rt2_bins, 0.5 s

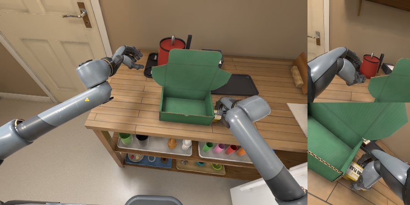R 510 -296 20, 0 0 -100, 100 -7 0, 53, tips 17 7 124, 26 77 125, 6 77 125, -13 40 67. L 629 80 222, 36 -72 -59, -93 -24 -27, 36, tips 17 -21 124, 26 -73 125, 6 -73 125, -15 -73 121. Base. Head 2 52. Camera 125 3 592, 61 2 -79, 3 -100 0

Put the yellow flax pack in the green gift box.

0 128 128 128 128 128 128 163 128 143 126 127 120 127 128 119 127 128 128 123 128 128 128 128 128 128 161 128 128 128 128 128 128 128 128 128 128 128 128 128 128 128 128 128
